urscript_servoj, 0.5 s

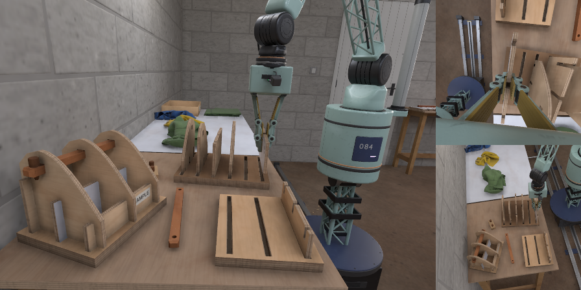R joints 53 38 114 0 28 -46, 449 -551 114, 0 0 -100, -12 -99 0, 8. Torso joints 157. Camera 1235 -729 338, -96 4 -28, 3 100 4
servoj([0.9202, 0.6652, 1.9963, -0.0019, 0.4836, -0.7957])
rq_move(243)
set_torso([0.157])

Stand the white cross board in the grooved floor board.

servoj([0.8147, 0.7513, 1.7612, -0.0135, 0.6407, -0.7037])
rq_move(255)
